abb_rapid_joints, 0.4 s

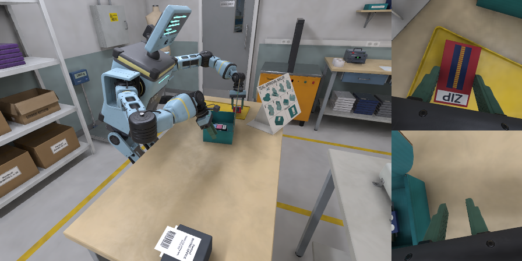R joints 109 56 -85 128 -122 82 -107, 498 -224 114, 47 1 -88, 1 -100 -1, 30. L joints 124 43 -113 81 -71 62 122, 594 258 55, 5 -25 -97, -100 -2 -4, 55. Torso joints 395. Base. Camera 609 -1078 650, -20 84 -51, 97 22 -2
T_ROB_R: MoveAbsJ [108.6,55.5,-85.0,127.6,-121.9,81.8,-106.8], vmax, fine, tool0;
T_ROB_R: g_MoveTo 30.5;
T_ROB_L: MoveAbsJ [123.9,43.0,-112.6,80.9,-70.8,62.3,122.4], vmax, fine, tool0;
T_ROB_L: g_MoveTo 54.8;
Set_torso [395.2];
Set_base [0.0,0.0,0.0];

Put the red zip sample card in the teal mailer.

T_ROB_R: MoveAbsJ [108.6,55.6,-85.0,127.6,-121.9,81.8,-106.8], vmax, fine, tool0;
T_ROB_L: MoveAbsJ [126.3,47.5,-110.7,88.5,-74.8,67.6,88.9], vmax, fine, tool0;
T_ROB_L: g_MoveTo 45.9;
